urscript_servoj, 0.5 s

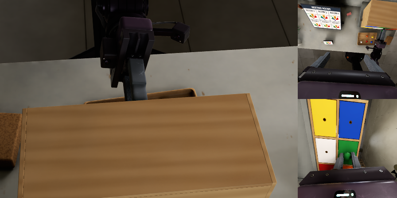R joints 2 -1 -41 82 41 4 84, 597 -20 211, 100 0 0, 0 18 98, 24. L joints 144 34 -132 92 -84 41 134, 499 247 483, 0 0 -100, 0 -100 0, 110. Torso joints 861. Camera 1000 -68 754, -60 10 -79, 11 99 4
servoj([0.0436, -0.0219, -0.7149, 1.4326, 0.7159, 0.0651, 1.4622]) # right
rq_move(199) # right
servoj([2.5070, 0.5982, -2.2973, 1.6126, -1.4594, 0.7237, 2.3428]) # left
rq_move(0) # left
set_torso([0.861])

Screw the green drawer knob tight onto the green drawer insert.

servoj([-0.0395, -0.1315, -0.5504, 1.4544, 0.5495, 0.1423, 2.4350]) # right
rq_move(208) # right
servoj([2.5041, 0.5960, -2.2965, 1.6118, -1.4573, 0.7226, 2.3453]) # left
set_torso([0.862])
